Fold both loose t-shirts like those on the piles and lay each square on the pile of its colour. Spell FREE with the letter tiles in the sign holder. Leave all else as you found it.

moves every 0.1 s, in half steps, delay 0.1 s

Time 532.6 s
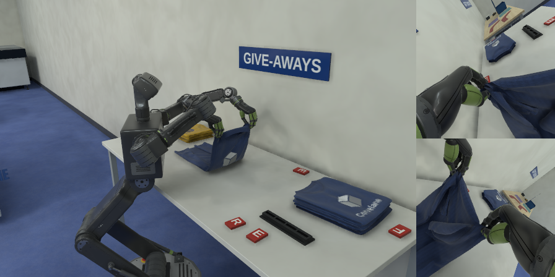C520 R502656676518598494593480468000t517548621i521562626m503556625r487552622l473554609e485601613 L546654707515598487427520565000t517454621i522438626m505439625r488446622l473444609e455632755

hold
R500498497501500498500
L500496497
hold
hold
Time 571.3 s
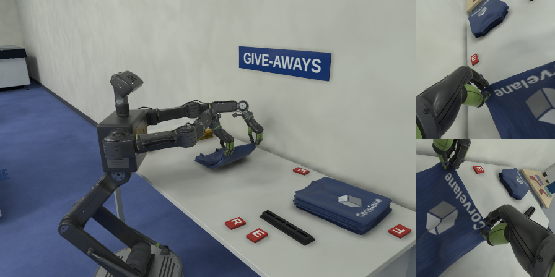C520 R515684680492600503592508461001t517544622i522561626m504559626r487554622l472555609e467636616 L557683714493600506426491567000t516456622i521441626m504442626r487450622l472448609e470637735

B547450500
B547449499
B547450499
B546451500
B543454500
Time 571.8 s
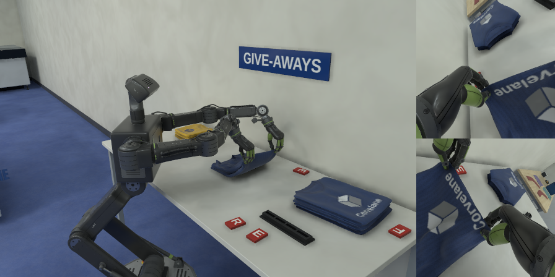C520 R539684651492600503591508460001t517544622i522561626m504559626r487554622l472555609e490636587 L581683685493600506426491567000t516456622i521441626m504442626r487450622l472448609e494637707

B539457499
B535462499
B530467500
B525473500
B519479500
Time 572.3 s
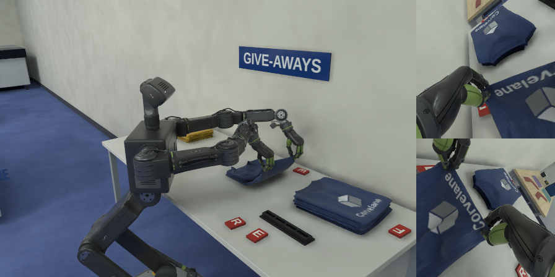C520 R558684627492600503591508460001t517544622i522561626m504559626r487554622l472555609e509636564 L600683661493600506426491567000t516456622i521441626m504442626r487450622l472448609e512637684

B513486500
B507493500
hold
hold
hold
